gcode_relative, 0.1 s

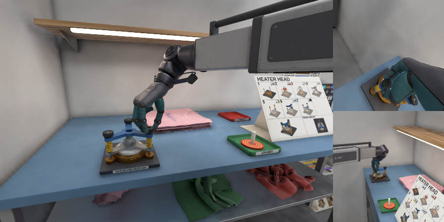R 511 388 117, 2 0 -100, -44 90 -1, 20, tips 15 29 122, 23 63 122, 7 65 123, -8 29 64, -17 31 57. Base. Camera 68 422 291, 95 -18 -26, -18 -98 2

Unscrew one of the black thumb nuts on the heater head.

G91 G1 X0.0 Y0.0 Z0.0 A0.0 B0.1 C11.9 S5.5
